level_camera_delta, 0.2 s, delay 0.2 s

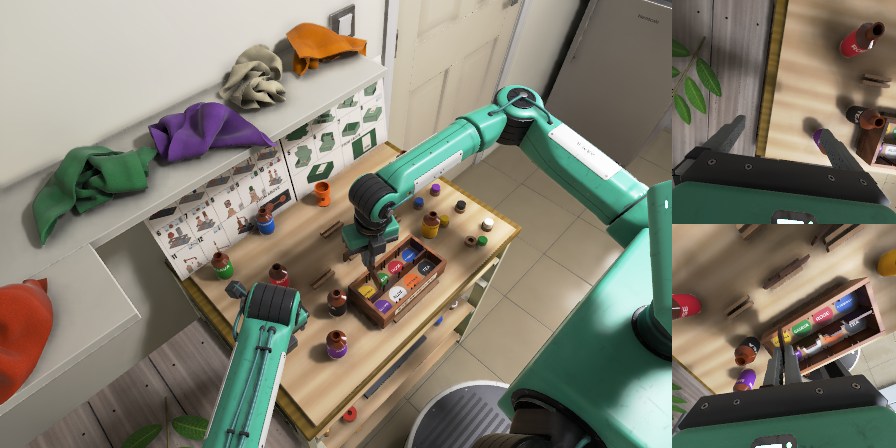R 51 808 533, -1 100 0, 93 1 36, 4. L -139 801 333, -12 98 13, 74 0 68, 110. Base. Camera 953, -2 79 62, 100 3 0

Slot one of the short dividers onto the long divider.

R526529486500459499496 L500500500 B500500500
